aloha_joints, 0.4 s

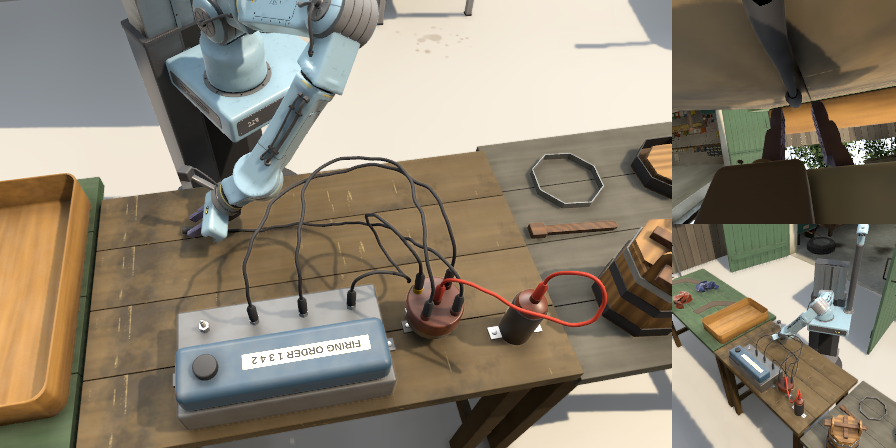R joints -6 62 -44 122 -32 25 -57, 342 -308 29, -47 -59 -66, 79 -62 0, 28. Torso joints 528. Base. Camera 1018 -512 923, -44 38 -82, 66 76 0
[-0.102, 1.075, -0.764, 2.126, -0.563, 0.442, -0.988, 0.39, 0.528, 0.000, 0.000, 0.000]

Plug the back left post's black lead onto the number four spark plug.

[-0.087, 1.111, -0.756, 2.117, -0.553, 0.409, -0.965, 0.38, 0.528, 0.000, 0.000, 0.000]
